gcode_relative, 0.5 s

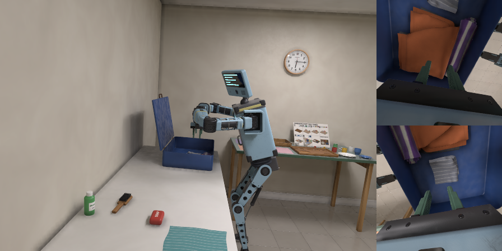R 452 -126 222, 0 0 -100, 100 0 0, 40. L 453 109 223, -1 -1 -100, -100 -1 1, 40. Base. Camera 307 2287 662, 10 -98 -16, -99 -11 6

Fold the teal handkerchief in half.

M100 (base) -3.7 52.0 0.0
